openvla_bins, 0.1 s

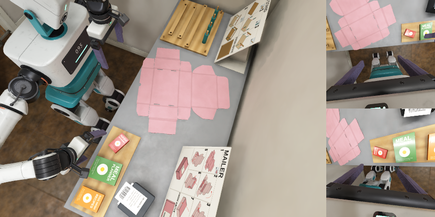R -288 153 778, 12 -2 99, -61 79 9, 128. L -198 -223 741, -5 38 92, -34 86 -37, 128. Base. Camera 959, 5 -38 -92

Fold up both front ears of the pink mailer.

132 120 133 127 125 123 255 128 128 128 128 128 128 255 128 128 128
